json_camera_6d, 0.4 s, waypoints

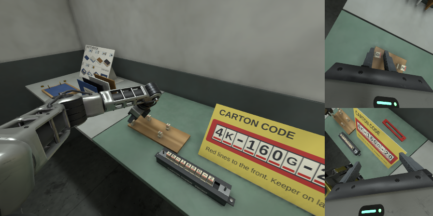R 451 62 197, -23 34 91, 93 -20 31, 110. L -151 53 680, -53 56 64, 39 -51 77, 27. Base. Head 29 34. Camera 474, 0 -83 -55
{"right": {"position": [0.451, 0.062, 0.197], "rotation": [-0.290, -0.919, 0.265, 0.929, -0.205, 0.307], "gripper": 0.110}, "left": {"position": [-0.151, 0.053, 0.680], "rotation": [-0.754, -0.655, -0.048, 0.393, -0.509, 0.766], "gripper": 0.027}, "base": [0.000, 0.000, 0.000], "head": [0.499, 0.588]}

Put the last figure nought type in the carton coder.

{"right": {"position": [0.451, 0.062, 0.197], "rotation": [-0.292, -0.919, 0.264, 0.929, -0.206, 0.308], "gripper": 0.110}, "left": {"position": [-0.150, 0.061, 0.685], "rotation": [-0.754, -0.655, -0.047, 0.395, -0.510, 0.764], "gripper": 0.027}, "base": [0.000, 0.000, 0.000], "head": [0.499, 0.588]}
